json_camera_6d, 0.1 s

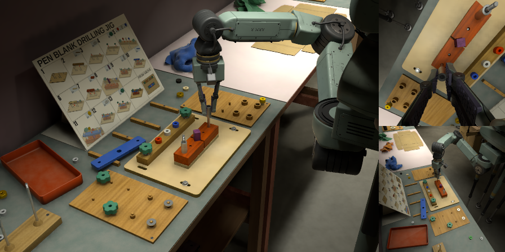R 56 -57 1327, 3 83 56, -100 7 -4, 15. Base. Camera 1668, -3 -83 -56
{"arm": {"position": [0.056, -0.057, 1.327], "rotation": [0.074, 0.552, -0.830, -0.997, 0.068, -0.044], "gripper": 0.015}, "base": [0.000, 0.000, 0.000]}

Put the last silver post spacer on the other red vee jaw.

{"arm": {"position": [0.056, -0.054, 1.328], "rotation": [0.076, 0.554, -0.829, -0.997, 0.068, -0.046], "gripper": 0.000}, "base": [0.000, 0.000, 0.000]}
